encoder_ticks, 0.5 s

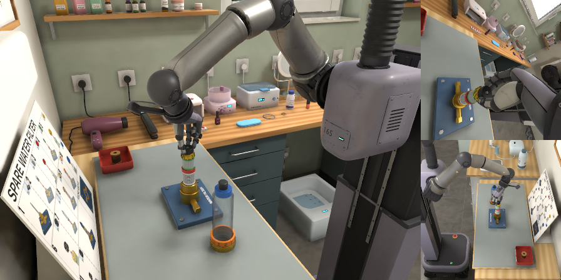R joints 141 -11 8 82 -15 -90 153, 464 -126 188, 0 0 -100, -73 -69 0, 25, tips 13 20 104, 21 57 105, 4 58 105, -8 37 46. Torso joints 790. Base. Camera 652 501 533, -33 -83 -45, -93 37 -1
3647,1921,2134,2975,1882,1024,3786,25,13,20,104,21,57,105,4,58,105,-8,37,46,790,0,0,2048

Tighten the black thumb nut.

3821,1954,2243,3270,1560,1365,3444,42,13,12,104,21,66,105,5,66,105,-8,35,52,790,0,0,2048
